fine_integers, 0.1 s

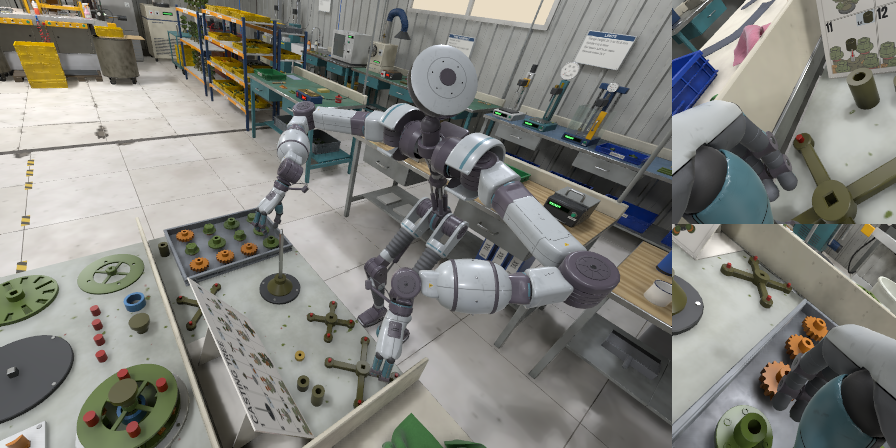R 668 -256 849, 1 0 -100, 98 18 1, 40, tips 21 28 153, 33 88 155, 9 88 154. L 660 440 823, 0 -1 -100, -71 -70 1, 30, tips 21 -33 153, 33 -83 155, 9 -84 155. Base. Camera 1133 719 1643, -53 -63 -57, -81 57 12
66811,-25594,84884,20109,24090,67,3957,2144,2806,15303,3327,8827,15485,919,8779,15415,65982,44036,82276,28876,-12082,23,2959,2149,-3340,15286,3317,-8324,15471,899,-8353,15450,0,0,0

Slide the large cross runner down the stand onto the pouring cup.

66808,-25589,84887,20109,24088,66,3955,2156,2814,15312,3326,8848,15489,922,8788,15413,65319,44651,80776,28927,-11954,21,3089,2175,-3189,15348,3324,-8326,15495,899,-8453,15450,8,-5,3
